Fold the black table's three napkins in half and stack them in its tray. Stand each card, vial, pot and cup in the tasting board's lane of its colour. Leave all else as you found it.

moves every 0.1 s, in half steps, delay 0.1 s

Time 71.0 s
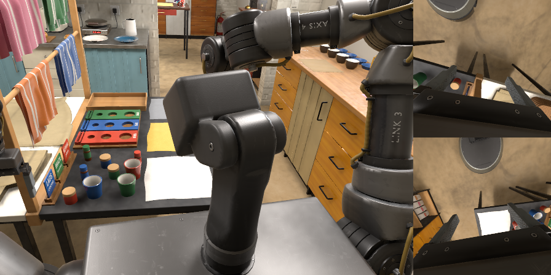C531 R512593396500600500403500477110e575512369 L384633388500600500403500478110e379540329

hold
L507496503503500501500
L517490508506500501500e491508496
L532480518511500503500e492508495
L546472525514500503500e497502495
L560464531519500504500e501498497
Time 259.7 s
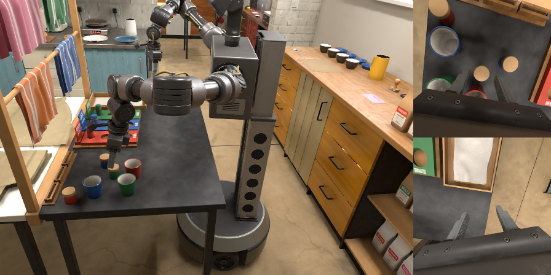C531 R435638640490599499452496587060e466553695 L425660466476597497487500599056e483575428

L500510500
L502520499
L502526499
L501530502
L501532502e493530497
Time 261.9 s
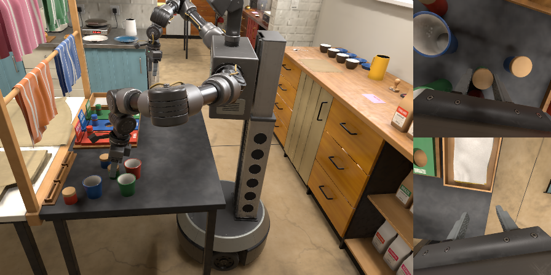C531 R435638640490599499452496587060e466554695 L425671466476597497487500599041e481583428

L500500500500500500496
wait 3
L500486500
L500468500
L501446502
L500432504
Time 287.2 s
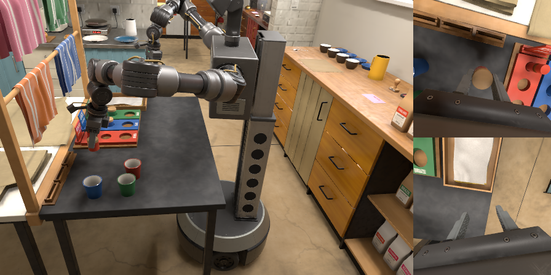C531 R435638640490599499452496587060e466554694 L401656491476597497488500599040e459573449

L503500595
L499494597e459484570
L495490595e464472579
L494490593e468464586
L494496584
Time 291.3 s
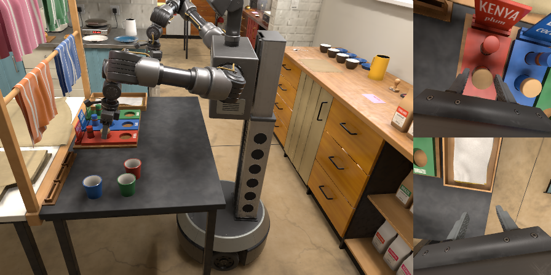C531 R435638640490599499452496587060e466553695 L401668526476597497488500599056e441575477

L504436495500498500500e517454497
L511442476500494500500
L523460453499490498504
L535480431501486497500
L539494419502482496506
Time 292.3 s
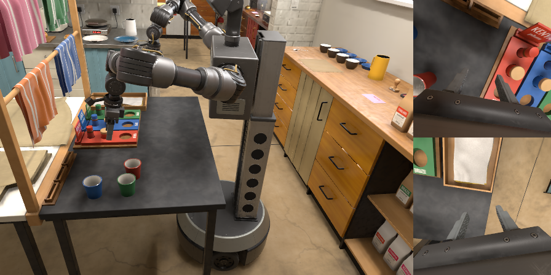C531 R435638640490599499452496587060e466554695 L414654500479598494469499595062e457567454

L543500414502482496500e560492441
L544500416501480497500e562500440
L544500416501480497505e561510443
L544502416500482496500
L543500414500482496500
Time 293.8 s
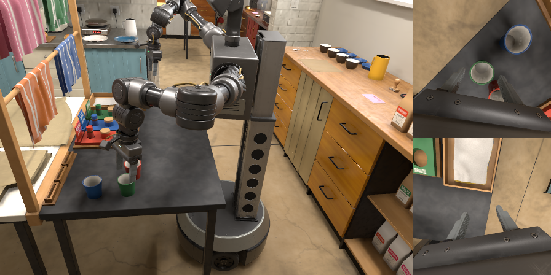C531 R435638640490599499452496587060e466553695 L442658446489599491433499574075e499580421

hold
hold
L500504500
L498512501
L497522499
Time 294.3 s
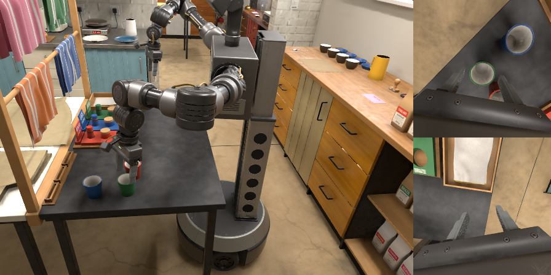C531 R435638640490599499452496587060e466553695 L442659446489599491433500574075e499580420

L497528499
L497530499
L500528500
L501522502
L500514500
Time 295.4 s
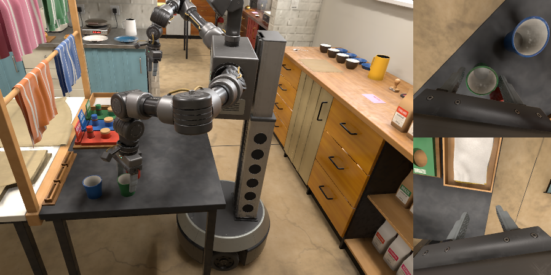C531 R435638640490599499452496587060e466553695 L441668446489599491433500574075e497583420

L500500500500500500497
L500500500500500500497
L500500500500500500497
L500498500500500500497
L500498500500500500497
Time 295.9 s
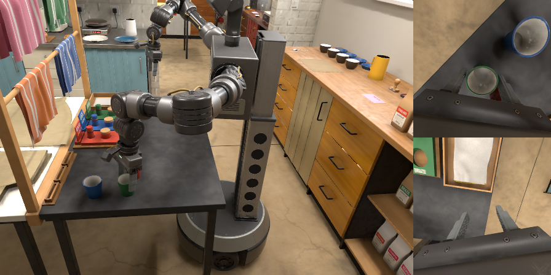C531 R435638640490599499452496587060e466553695 L441668445490599491433500574066e497583420

L500500500500500500497
L500500500500500500497
L500500500500500500497
L500500500500500500497
L500500500500500500497
L500500500500500500497
hold
L500500500500500500497
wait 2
L500486500
L500470500
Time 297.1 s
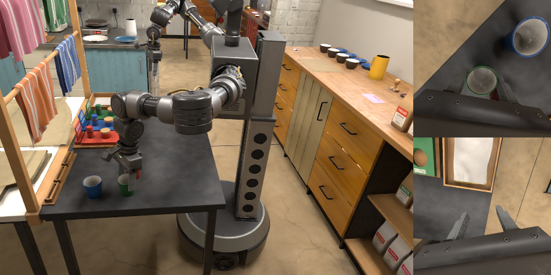C531 R435638640490599499452496587060e466553695 L441668445490599491433500574061e497583420

L500446500
L501430502e508468505
L501420509e505450511
L497426521500502500500e499440517
L491450546500506500500e478444525
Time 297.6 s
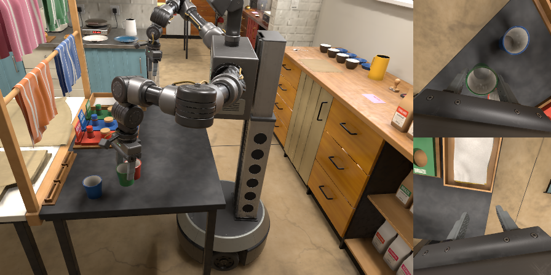C531 R435638640490599499452496587060e466553695 L441654446489599491433500574061e499577421

L484478573499508498500e455450533
L482496589499510498500e440458540
L481500594500510500500e438464544
L482498596500512500500e436464549
L482498596502512499500e435464555
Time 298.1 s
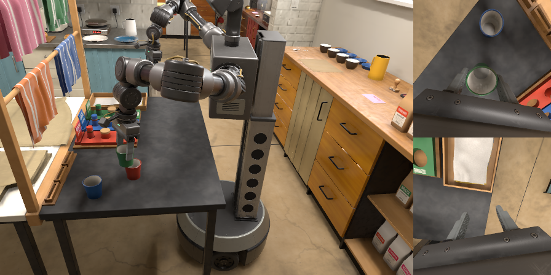C531 R434638640490599499452496587060e466553694 L438648463489599491438500579061e488565430

L482498596502510499500e435468559
L480500597501510502500e436472564
L482500596501510502500e438476567
L482500596502512499500e440476570
L482498596502512499500
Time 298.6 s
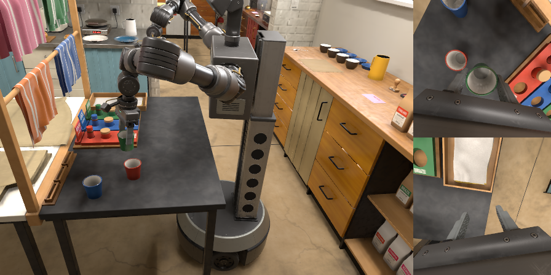C531 R435638640490599499452496587060e466553694 L433648488488599492446500584061e471556445

L482498596501510502500
L482498596501510502500
L481500594500510500500
L481500594502512499500e457490583
L481500594500512500500e463490584
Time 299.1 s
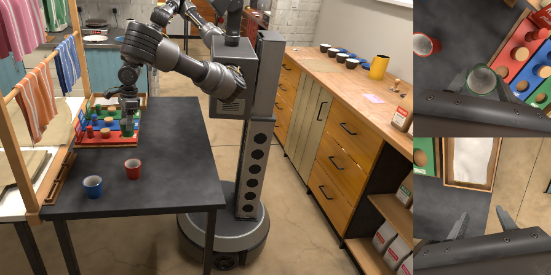C531 R435638640490599499452496587060e466553694 L428648512488599493454500589061e457553465

L482498596501510502500e467492584
L484498595500510500500e468498586
L482498596500510500500e472500583
L481500594500510500500e477502585
L481498594503512501500e482502584
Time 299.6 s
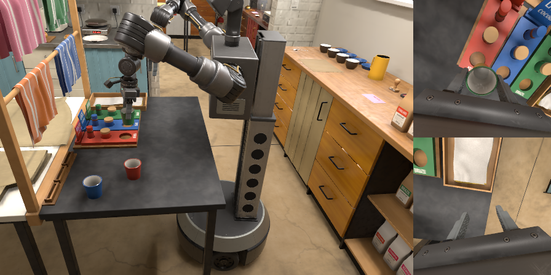C531 R435638640490599499452496587060e466553694 L423648536487599494462501593061e448551488

L483498593501512502500e485504582
L484500595501510502500e488506587
L484500595500510500500
L481498594500510500500
L481500594500512500500
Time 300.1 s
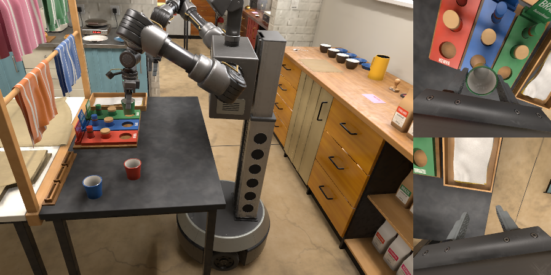C531 R435638640490599499452496587060e466553694 L419648560487599496471500596061e445553510

L485508585501510502500
L486518572501508502500
L490538544
L496554517
L499550503
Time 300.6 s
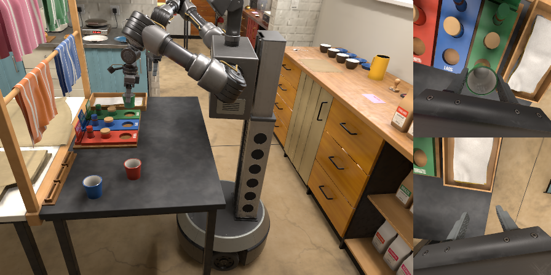C531 R435638640490599499452496587060e466553694 L415652580486599497479501598061e444558529

L502532499
L502516499
hold
hold
hold
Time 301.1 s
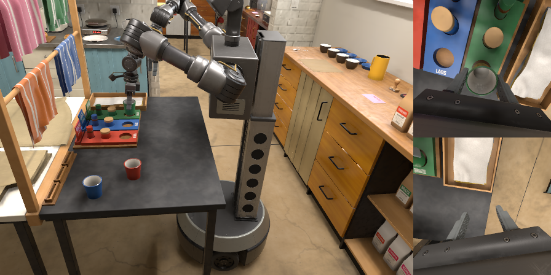C531 R435638640490599499452496587060e466553694 L415660580486599497479500598061e442564529

hold
L500498500
L500500500
L497502499
L496506498e501500502
L497508499e501500502
L500508500
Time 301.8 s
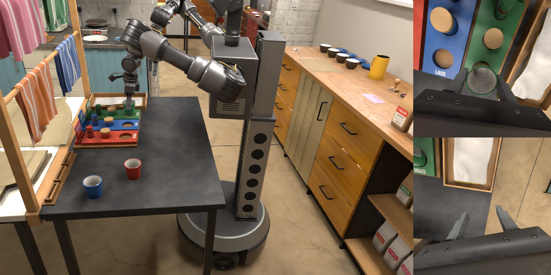C531 R435638640490599499452496587060e466553695 L414661580486599497479500598061e442564530

L500506500
L500508500
L500508500
L502508499
L502508499
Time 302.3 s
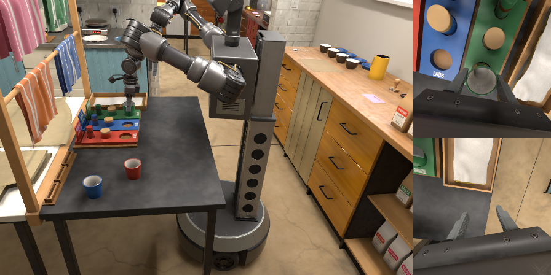C531 R435638640490599499452496587060e466553695 L414663580486599497479500598061e441565530

L502508499
L500508500
L500506500
L500504500500502500500
L500502500
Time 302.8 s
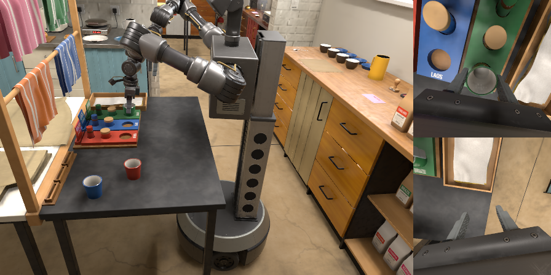C531 R435638640490599499452496587060e466553695 L414665580486599497479500598061e441567530

hold
hold
L500502500500500500515
hold
hold
hold
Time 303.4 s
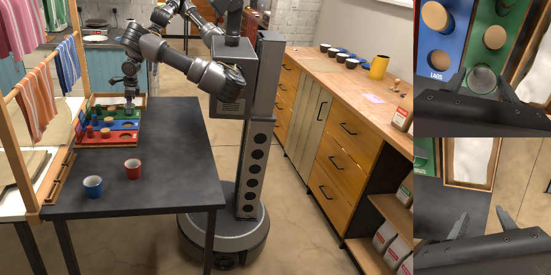C531 R435638640490599499452496587060e466553695 L414665580486599497479500598076e441567530

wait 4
L500486500
L502468499
L501448494
L502438487
L499452461500498500500
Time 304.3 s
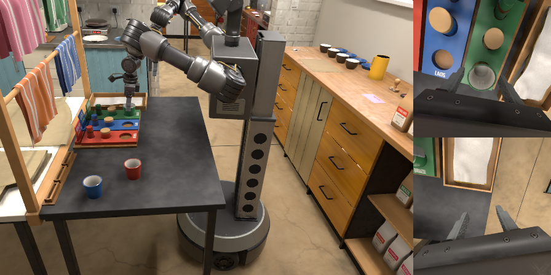C531 R435638640490599499452496587060e466553695 L414659580486599497479500598076e442563529

L501474429
L499492408e498480417
L500498401502498499500e502482412
L500500398
L500502398499498498500
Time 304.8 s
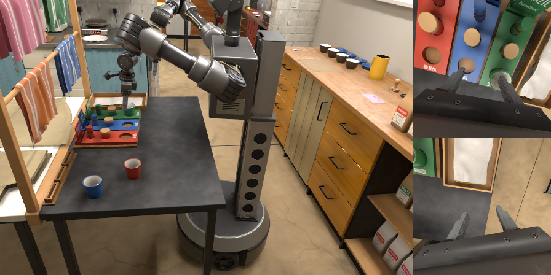C531 R434638640490599499452496587060e466553695 L414653563486599497478500598076e443556512

L500502398
L500502398500498500500
L500500401500498500500
L500500398e522496418
L501500400499498498500e526496420
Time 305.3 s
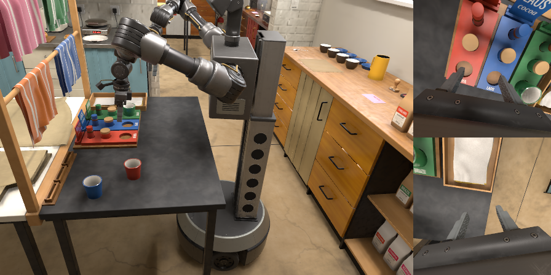C531 R435638640490599499452496587060e466554695 L414653537486599497477499597076e445556488

L501502400500498500500e530500420
L500502401500496500500e532510419
L499500400e531526410
L500500398e533528413
L500502398
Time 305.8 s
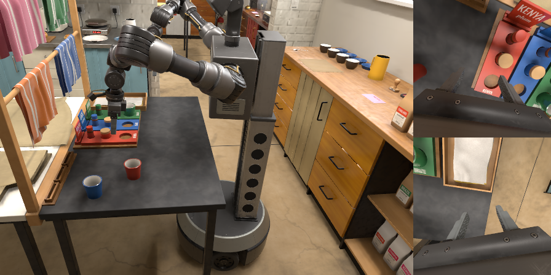C531 R435638640490599499452496587060e466554695 L414653512487599497475499597076e453558467

L499502400498498501500
L500500401
L500500401e543530433
L500502398500498500500
L500502398500496500500
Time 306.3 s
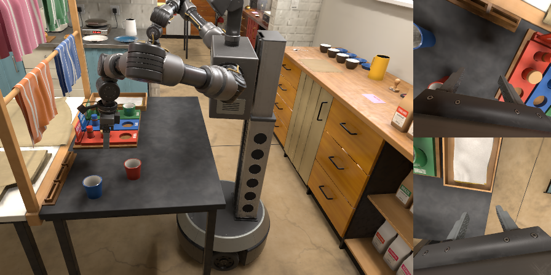C531 R435638640490599499452496587060e466553695 L414653486486599497474500597076e464563448

L500502398
L501500400
L501500403498498501500
L500500398
L500502401e532510475
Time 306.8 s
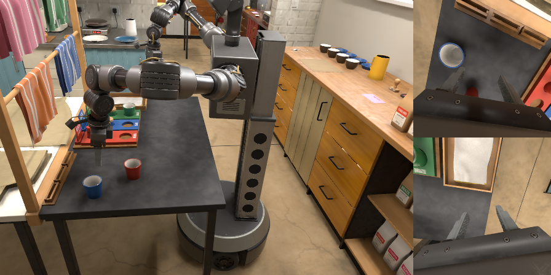C531 R435638640490599499452496587060e466553695 L414654460486599497472499596076e476569435

L499508418500498500500
L500514439
L500522467
L500522488
L500514500
